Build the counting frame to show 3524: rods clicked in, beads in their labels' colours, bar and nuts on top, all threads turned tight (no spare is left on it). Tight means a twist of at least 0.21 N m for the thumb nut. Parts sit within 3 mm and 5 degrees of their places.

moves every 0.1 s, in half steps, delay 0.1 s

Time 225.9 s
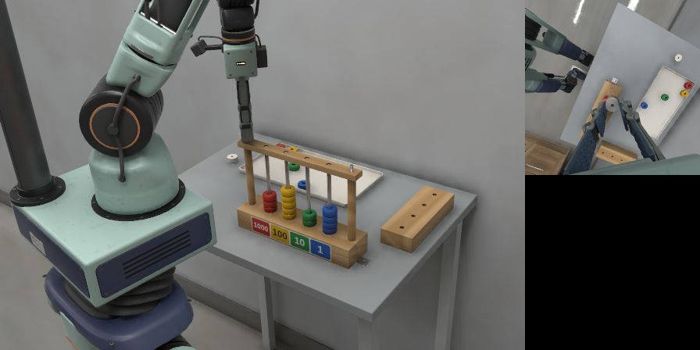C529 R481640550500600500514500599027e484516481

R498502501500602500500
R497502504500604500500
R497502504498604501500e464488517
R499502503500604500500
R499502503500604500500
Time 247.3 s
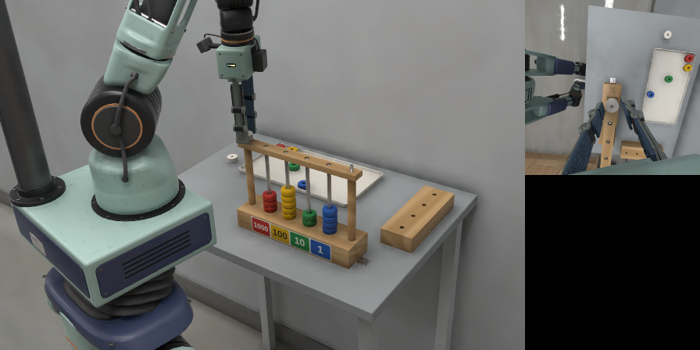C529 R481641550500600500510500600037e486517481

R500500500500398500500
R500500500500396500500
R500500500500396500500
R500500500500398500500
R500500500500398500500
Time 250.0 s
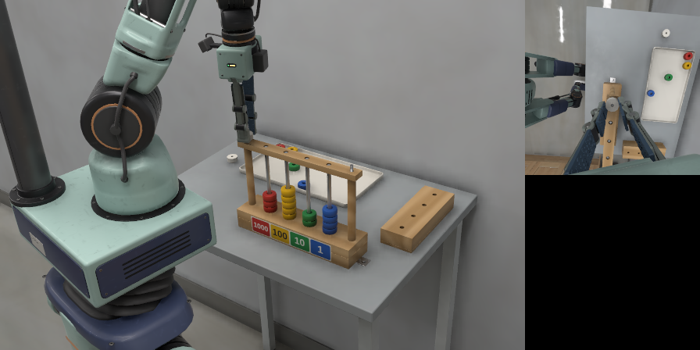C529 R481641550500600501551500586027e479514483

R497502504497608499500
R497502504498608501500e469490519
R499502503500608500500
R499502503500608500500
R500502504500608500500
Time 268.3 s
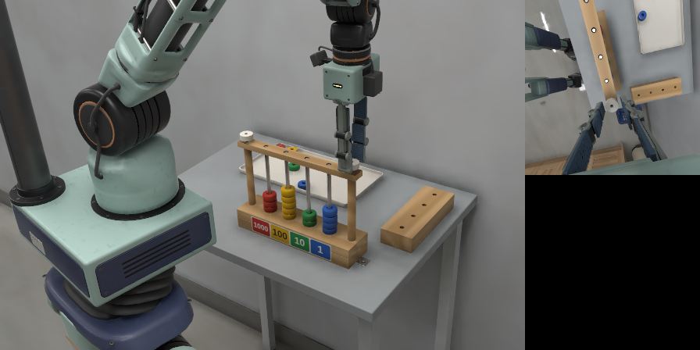C529 R530640512500600500541500591037e493528444

R500500500500392500500
R500500500500390500500
R500500500500416500500e525540471
R500502500500460500500
hold
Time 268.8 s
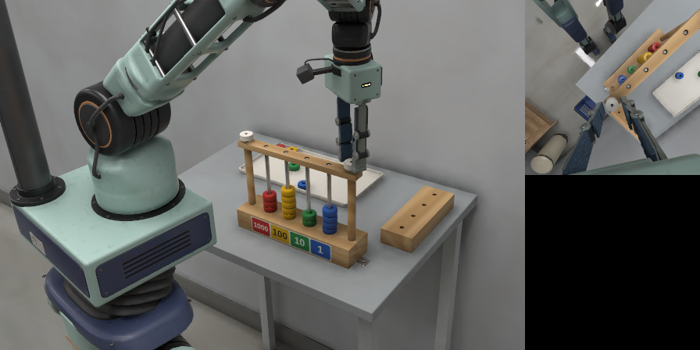C529 R530640512500600500454500589037e499537436

R500500500500500500500
R500500500500500500478
R500500500
hold
hold
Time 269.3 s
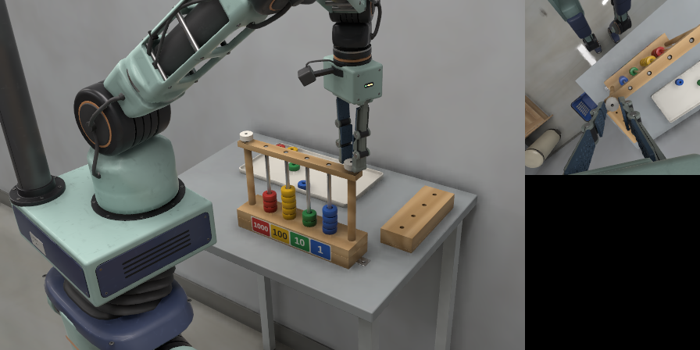C529 R530640512500600500453500588027e499537436

hold
hold
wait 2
R500500500500544500500
R500500500500586500500
R498500501500602500500
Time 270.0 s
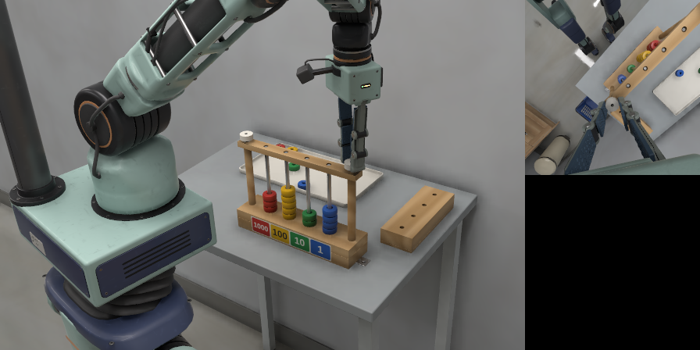C529 R530640512500600500483500599027e497533439

R499500503500604500500
R499500503500602500500
R499500503501600502500e476470536
R499500503501602502500
R498500505500604500500
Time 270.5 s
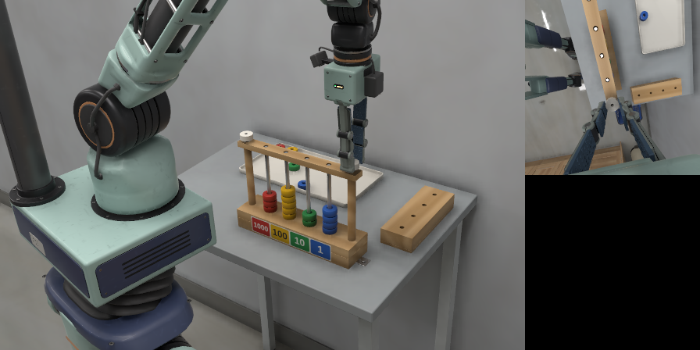C529 R530640511500600500572500569027e489523449

R498500505500602500500e477474542
R498500505500602500500
R500502504500602500500
R501502506500602500500e483484536
R501502506500602500500
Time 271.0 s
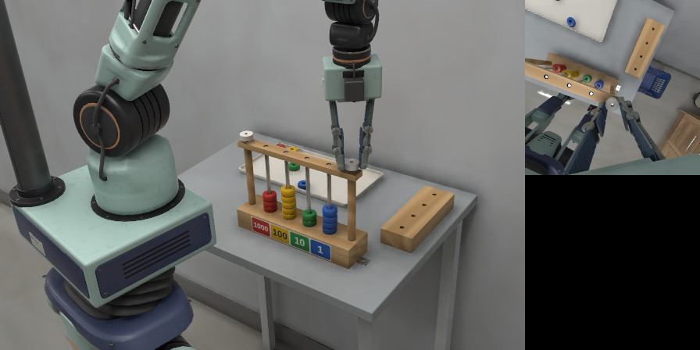C529 R530640511500600500598500479027e483516460

R501502506500602500500
R503502505500602500500
R503502505500604500500e488492525
R503502505502602499500
R505502504502602499500
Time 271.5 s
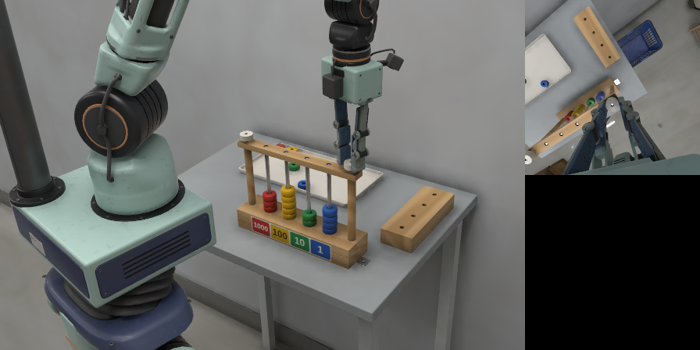C529 R529640511500600500537500407027e479513468

R505502504500602500500
R504502503499604498500
R504502503499602498500e492494518
R504502503499602498500
R503502501500602500500
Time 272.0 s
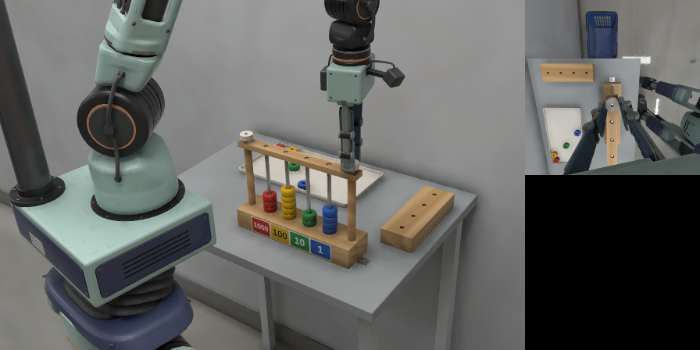C529 R530640512500600500444500417027e476512474

R503502501499602498500
R503502501499602498500
R502502499500602500500
R502502499500604500500e497500511
R502502499498604501500
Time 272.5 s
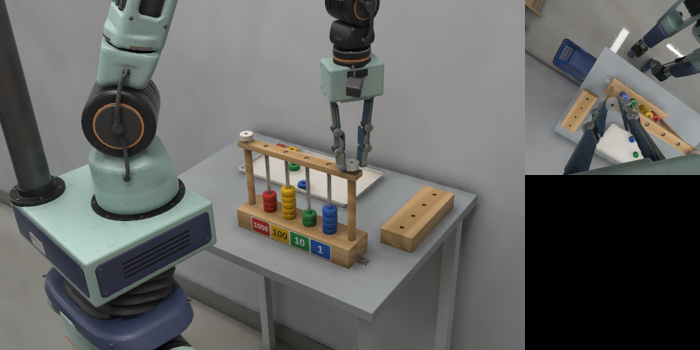C529 R530640512500600501400500500027e473511479

R500502500498602501500
R500502500498596501500
R500502500500560500500
hold
hold
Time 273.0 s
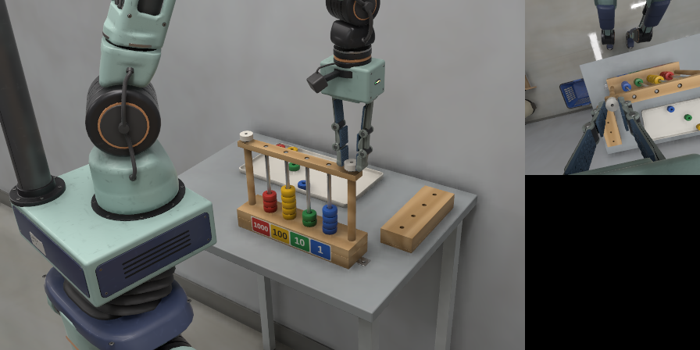C529 R530640512500600500421500561027e472511482

hold
R498502501500500500510
hold
hold
R500500500
R500500500500476500500
